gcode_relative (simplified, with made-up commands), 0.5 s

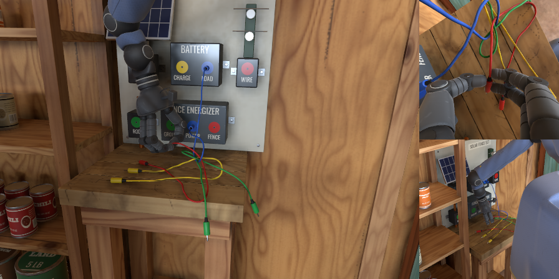R 767 12 831, 9 -30 -95, -98 13 -14, 5, tips 0 -15 158, 15 10 159, -15 13 160. Camera 160 -465 1093, 83 48 -29, 50 -86 2

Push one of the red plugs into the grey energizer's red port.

G91 G1 X-41.0 Y-58.5 Z67.4 A11.7 B5.5 C-18.8 S0.1
